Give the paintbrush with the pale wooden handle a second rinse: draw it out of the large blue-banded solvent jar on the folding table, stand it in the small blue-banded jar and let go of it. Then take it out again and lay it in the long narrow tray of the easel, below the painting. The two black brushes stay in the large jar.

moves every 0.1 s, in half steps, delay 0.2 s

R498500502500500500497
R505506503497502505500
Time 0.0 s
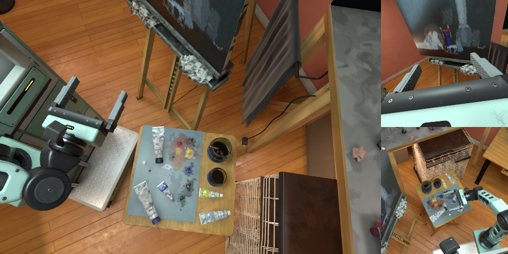C572 R451605306528507596596499472110e370546262

R515518505490504514493
R526530508486508523500
R530538509482510527495
R532542509481512530500
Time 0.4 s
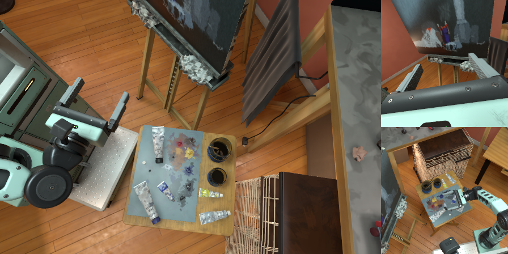C572 R454608306530515594595506468103e371546263

R533544504479514530495
R531546501479516530500
R530546497480516528495
R530548495480518526500
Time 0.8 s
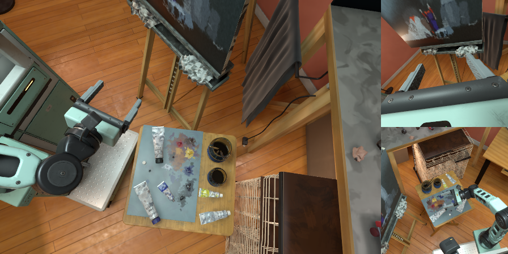C572 R460617307533533588589520459093e373546263

R529550493480518526495
R529552491480520526500
R529552489480522524494
R528550487479524522500
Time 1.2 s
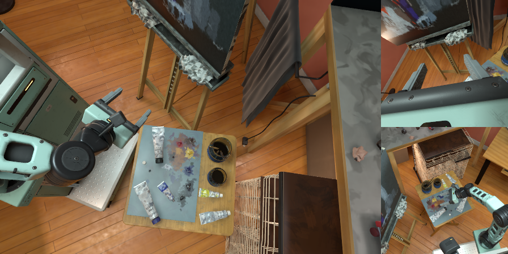C572 R467629306535554576576530443083e378547265

R529550483479526520494
R531552480481528520500
R531552480481528518494
R531550480482530513500
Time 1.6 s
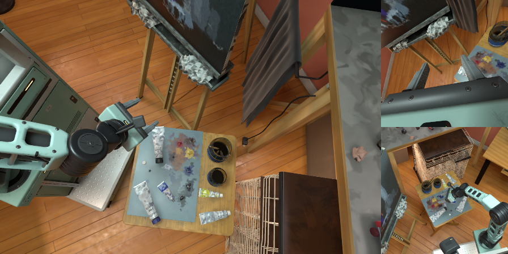C572 R474640302538570560559532426071e383548266

R533548478484532511493
R534546476485534509500
R537544477485534507494
R537540479489536504500
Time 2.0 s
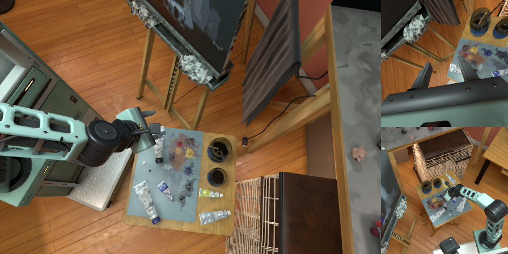C572 R482651297544580542537526411058e390550269

R539536479490536500494
R539534477491536497500
R537532477493536495494
R537528479496538490500
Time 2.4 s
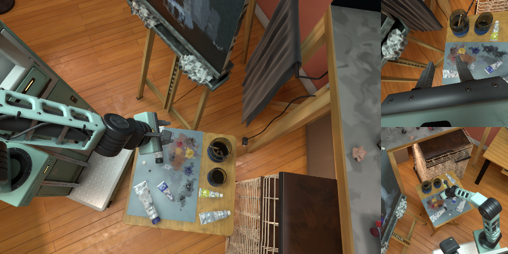C572 R489658293550583526516520403046e395552273

R537522481498538488494
R537520479500536488500
R535516480502534487500
R533512478504534485495
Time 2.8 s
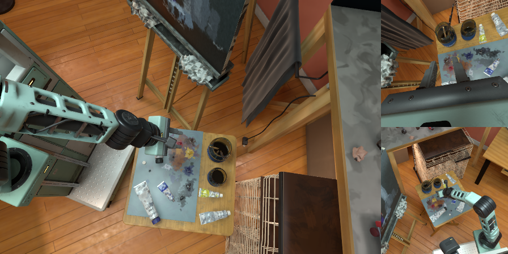C572 R498665288561579507487518403034e405557274

R529510483504532485500
R527508481505530485497
R522504484506524487500
R512502490503516491500
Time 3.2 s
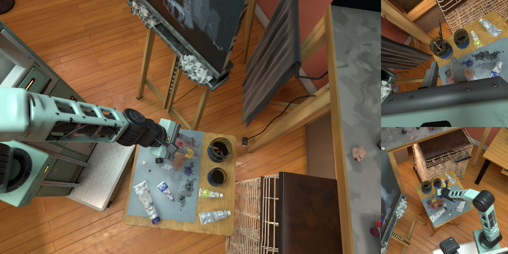C572 R505668284569572494466524409026e412560269

R506500497501508496500
hold
hold
hold
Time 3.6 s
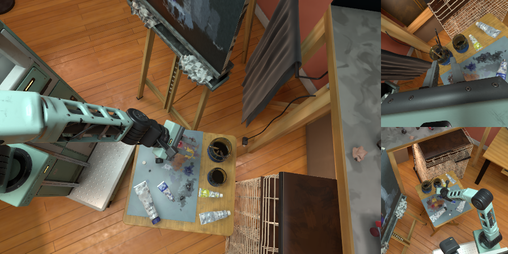C572 R507668282571570490460527412026e414562269

hold
hold
R496496503
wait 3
R520510511502508500500
R544522521502516500500
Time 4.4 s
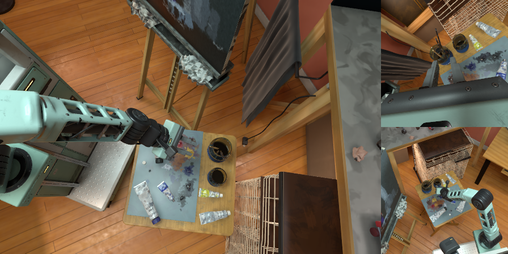C572 R507668282571570490461527412026e414562269

R557534527504520501500
R561540524504520501500
R557544512504516499500
R549544504502510500500
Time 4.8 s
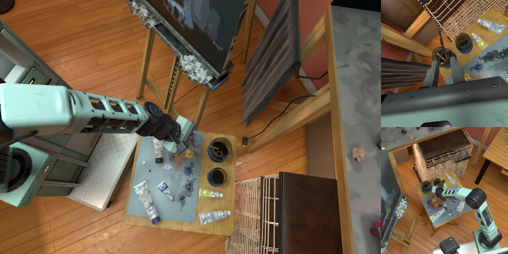C572 R518675287569571482449529419026e425570275

R538540497
R530534495
R515518495
R504504499
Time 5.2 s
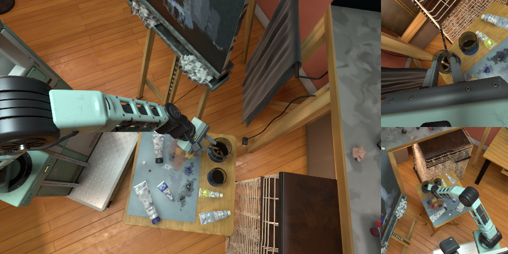C572 R527684287567571480445530422026e434580277

hold
hold
R498498500500500498474
hold
R498498500500500500500
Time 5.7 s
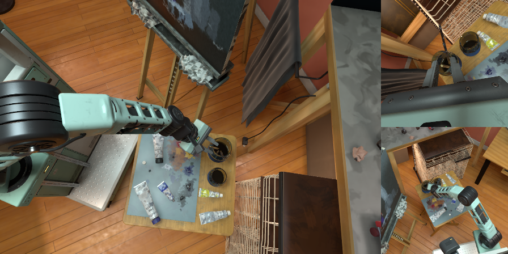C572 R528685287568571480446530421026e434581277

hold
hold
hold
R498494500
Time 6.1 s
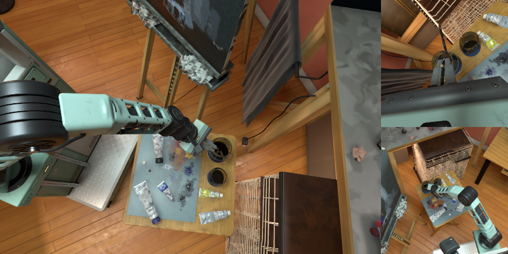C572 R528685287568571480446530422004e435581277

R493476497
R487454494
R482430491
R478414488
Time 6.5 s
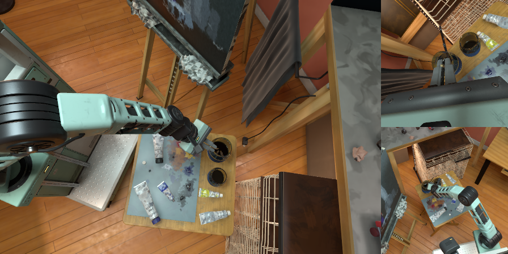C572 R527682286568570480446530421004e432577276

R475404486
R475400484
R475400482
R474404476502500502500
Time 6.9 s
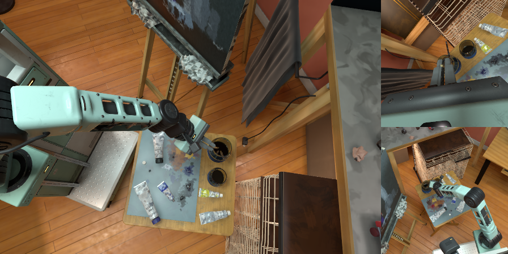C572 R523664283568571480446530421004e420566272

R475438451509500505500
R481474426514500508500
R501502411515500507500
R523516409517500507500
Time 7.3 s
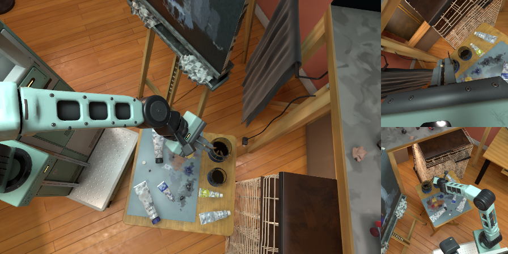C572 R518648275566573483445532423004e409559263

R533524407517500507500
R533524409517500507500
R530524414515500507500
R526524418513498506500
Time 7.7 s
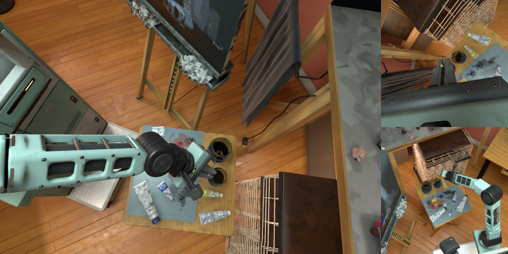C572 R523651256562578492443538427004e414564245

R521518435511498504500
R515512455509500503500
R508506478
R501502494
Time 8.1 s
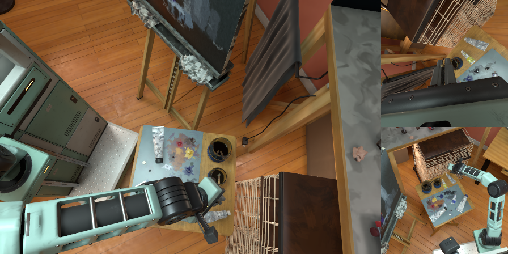C572 R528656240558581500441542431004e418573228

R498498500500500500500
hold
hold
hold
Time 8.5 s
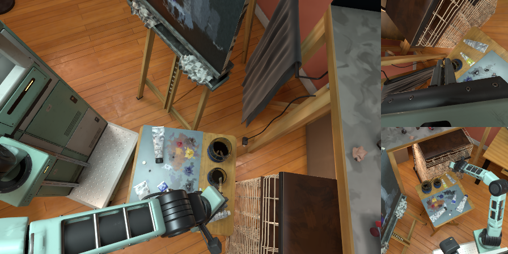C572 R529657238558582501441543431004e418573227

hold
hold
R501496504
hold
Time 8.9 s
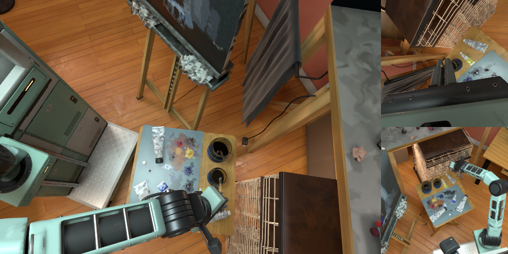C572 R529657238558582501441543431004e418573227

hold
hold
R500528510
R503558518
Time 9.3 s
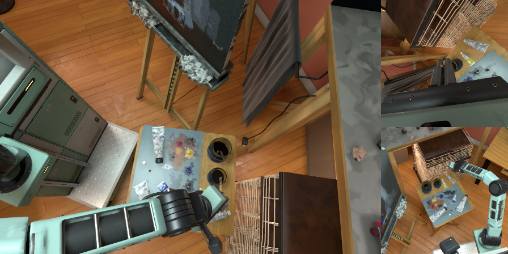C572 R529657238558582501441543431004e418574227

R506580523
R506588525
R506590523
R506580521
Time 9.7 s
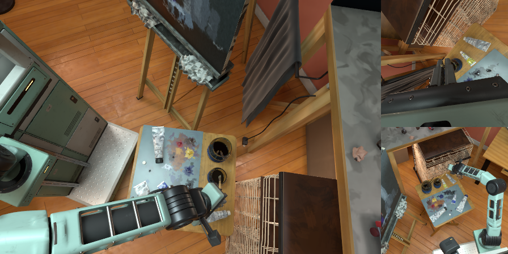C572 R530668241558582501441543431004e423577230

R503564518
R503546516
R501520508
hold
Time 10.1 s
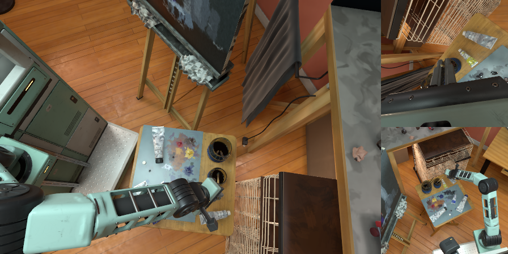C572 R532686246558582501441543431004e433584238

R498498500
hold
R498498502500500500530
hold
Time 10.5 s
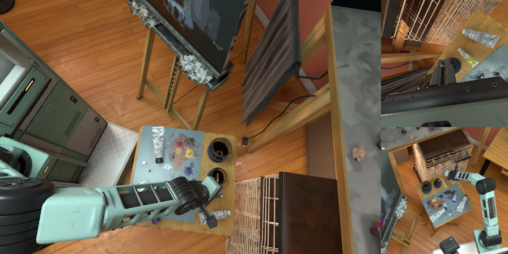C572 R532688246558581501441543431004e434584239

hold
hold
hold
hold
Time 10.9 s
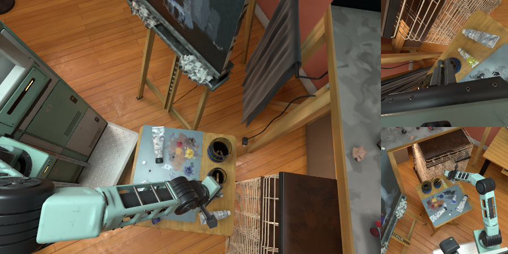C572 R532688246558582501441543432005e434584239

R498498502498502500500
R495500505493506497500
R492502510490510492500
R490500510488514490500
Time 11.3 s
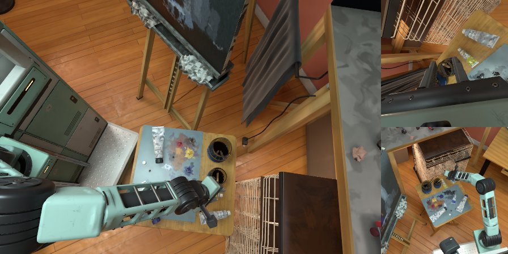C572 R532688246558582500440542432034e435583244

R491496508486516488500
R493494507486518488500
R492494510483520487500
R490494510481522483500
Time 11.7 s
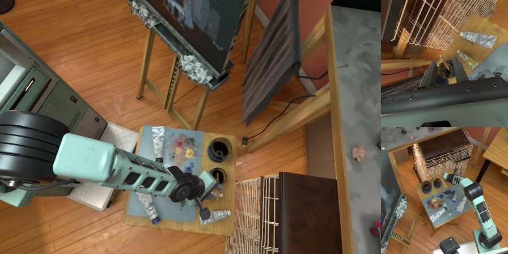C572 R530689248563577487437541434034e437583276

R490492512479522481500
R488494512479522481500
R488496510481522483500e473598637
R490496512481520483500
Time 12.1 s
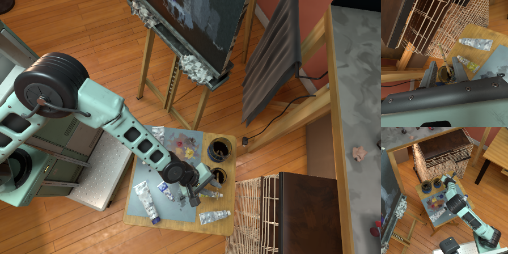C572 R528688250568566468432540439034e434596309

R490496510483518487500
R491498508488514490500
R494498503493508493500
hold
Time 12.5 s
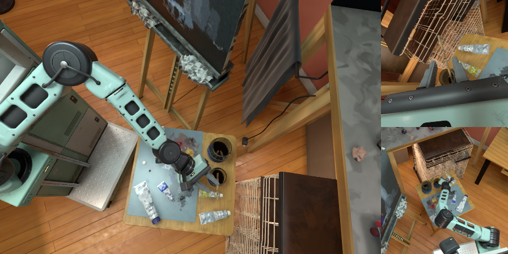C572 R526688252569555453429541443034e429611325

hold
hold
hold
hold
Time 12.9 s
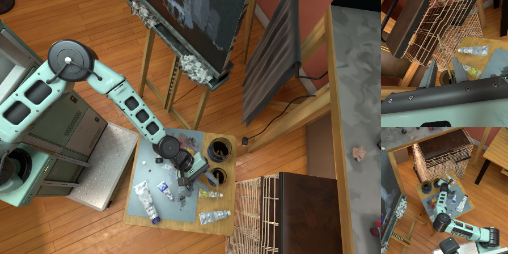C572 R526688253569552449428541444034e427615329

R498498498
R497498496
hold
hold
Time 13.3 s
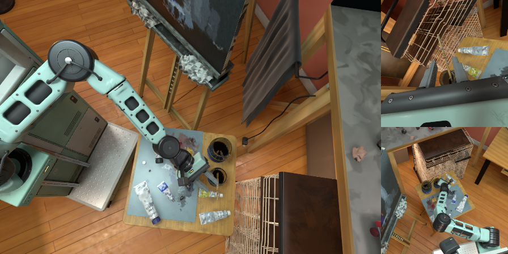C572 R526688252569552449428541444034e427616329

hold
R516508487500500500492
R532518476500500502488e532524474
R536522473
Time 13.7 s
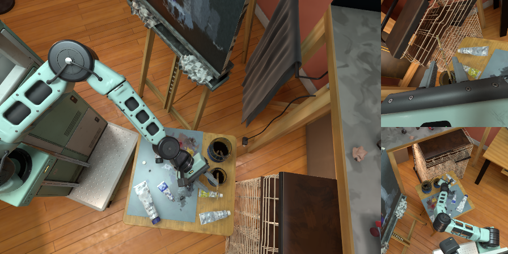C572 R526688252569552449428541444034e429616328

R527518481502498500500
R514510487
hold
hold
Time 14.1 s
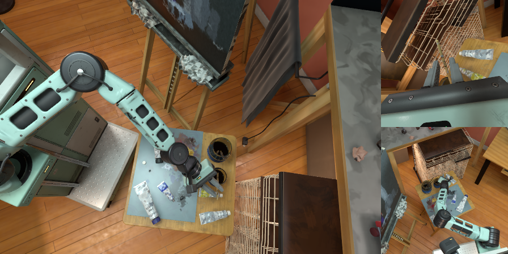C572 R533693247569553450428541444022e435620323

R498498502
hold
hold
hold
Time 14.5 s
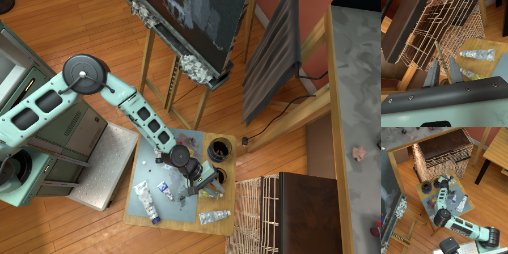C572 R533693247569553450428541444022e435621323

R498498500
R498498500500500500478
hold
hold
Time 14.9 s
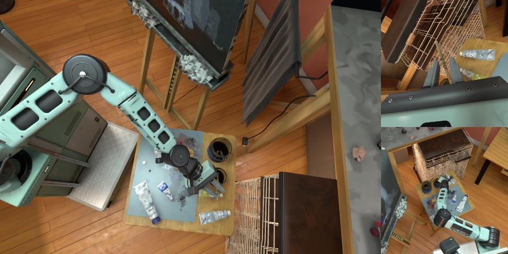C572 R533693247569553450428541444022e435621323

hold
hold
hold
R498494500498500500500
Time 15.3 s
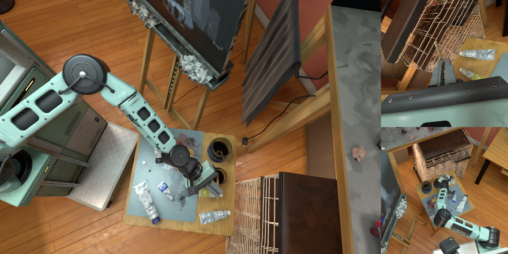C572 R533693247569553450428541444005e435621323

R498472498e494488503
R495444497496500501500e488466502
R493416493492500501500e483434493
R492398491492500503500e478410479
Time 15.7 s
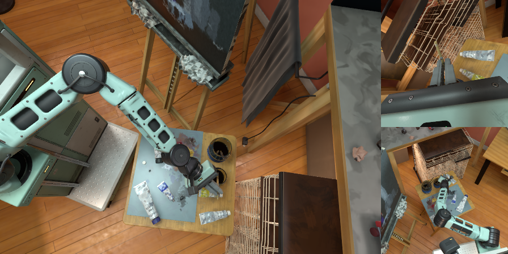C572 R533689246569552450428540444005e433617323

R492390491492500503500e473398470
R487390496492500503500
R470410524499498504500
R453434555505494503500
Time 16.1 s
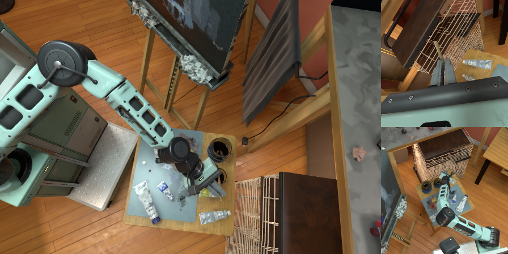C572 R532668245568551447427536441005e428597318

R442456577511492504500
R440470589515490505500
R446486601519486507500
R456500609524484508500
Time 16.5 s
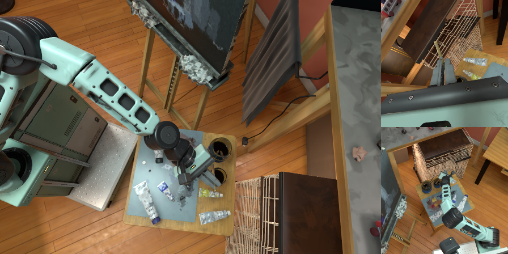C572 R522655257569555453429536440005e412579316

R465508614526482510500
R471514615528482509500
R473518616528482509500
R473520616528480509500
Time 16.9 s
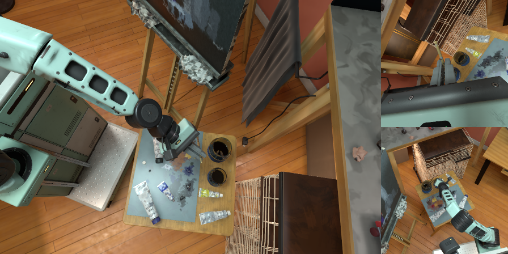C572 R513656279570566471434542438005e403567307

R473518616528480509500
R473518616530480509500
R473516616530480509500
R473516614528480509500
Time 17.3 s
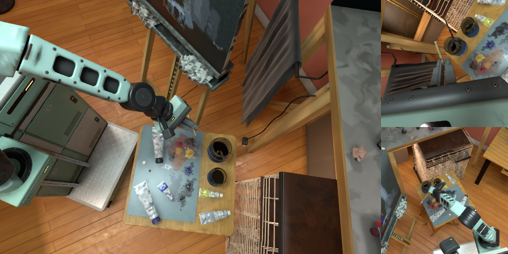C572 R508659301568573491439549438005e402563301

R473516616528480509500
R471516617530480509500
R471516615530480509500
R471516615528480509500
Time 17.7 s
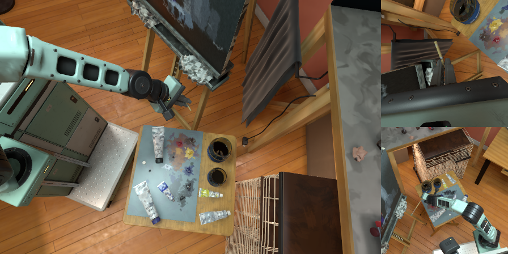C572 R502663329561577519444559441005e407562292

R471514615528480509500
R471514617528482509500
R471514615530482509500
R471514613530480509500
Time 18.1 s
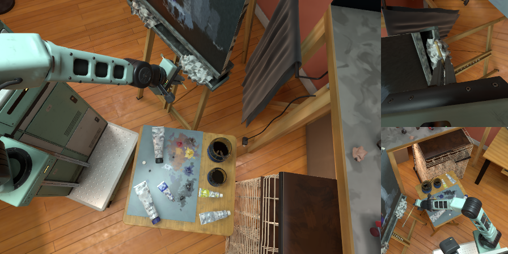C572 R496666353552574543448567446005e416567289

R471512613530480509500
R472512606528482509500
R475510590522484508500
R483508566517488505500
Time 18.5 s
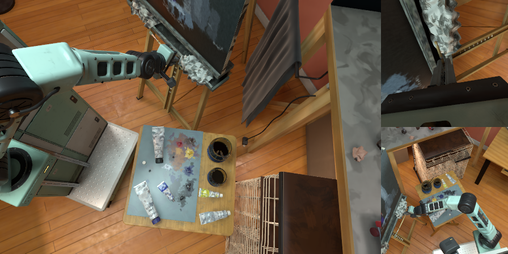C572 R489669377539566564450574454005e428577288

R490504538
R496502513504498501500
hold
hold
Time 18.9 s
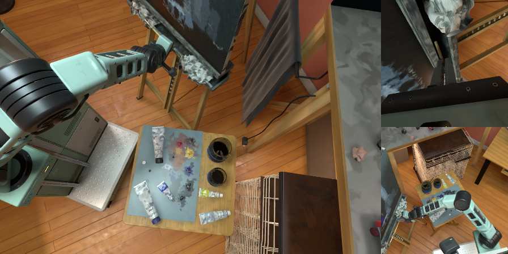C572 R486670389532561572451576458005e434583288

hold
hold
R498500500
hold
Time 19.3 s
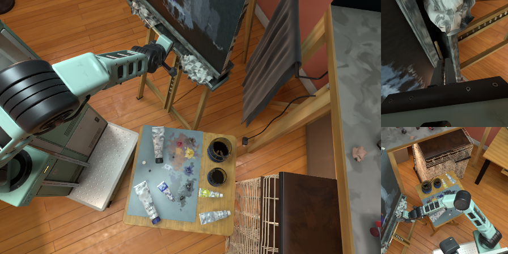C572 R486670389532561573451576458005e434583287

R498500500
hold
hold
R512512510
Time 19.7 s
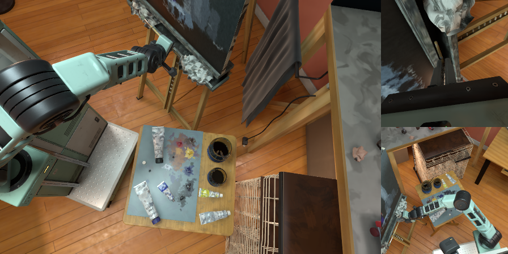C572 R486671389532561573451576458005e434583288

R526526520
R533536525
R535536524502500498500
R530532523500500498500
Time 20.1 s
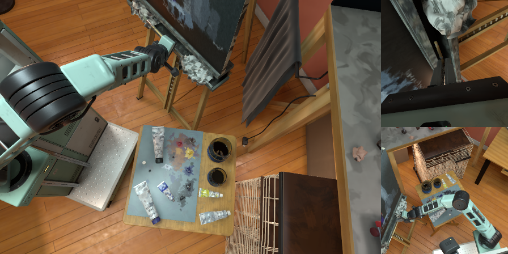C572 R489674391532561573451576458005e437587289

R524526520497502496500
R515518516495502495500
R510512510495504493500
R507508507493504493500
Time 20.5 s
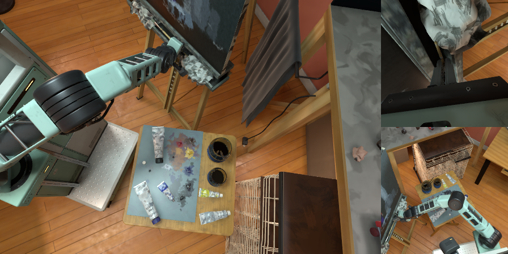C572 R496681396533561572452577457005e441597294

R507504507493504493510
R505504503495502497505
hold
hold
